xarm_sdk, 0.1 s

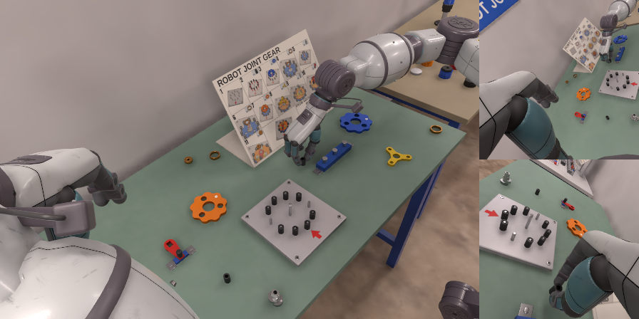R 701 -58 58, -1 0 -100, 48 88 -1, 2, tips 21 40 153, 24 71 155, 8 54 87. L 669 560 479, 0 1 -100, -61 79 0, 119, tips 21 14 152, 30 -130 154, 6 -130 154. Base. Camera 380 644 820, 45 -56 -70, -83 -55 -9
right.set_servo_cartesian([700.7, -57.6, 58.5, -179.7, -0.2, 151.3])
right.set_gripper_position(16)
right.move_thumb(21.4, 40.0, 152.9)
right.move_index(24.2, 71.0, 155.0)
right.move_middle(8.4, 54.4, 87.1)
left.set_servo_cartesian([669.2, 560.1, 478.9, 179.8, 0.3, -142.1])
left.set_gripper_position(850)
left.move_thumb(21.4, 13.5, 151.9)
left.move_index(29.9, -129.6, 153.6)
left.move_middle(5.8, -130.1, 154.5)
base.move(0.0, 0.0, 0.0)

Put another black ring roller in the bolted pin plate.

right.set_servo_cartesian([695.1, 9.9, 67.5, -179.8, 0.3, 152.8])
right.set_gripper_position(0)
right.move_thumb(22.4, 45.0, 151.9)
right.move_index(25.2, 65.0, 153.0)
right.move_middle(8.4, 54.4, 83.1)
left.set_servo_cartesian([669.3, 560.2, 478.7, 179.8, 0.2, -142.1])
base.move(-0.2, 0.0, 0.0)
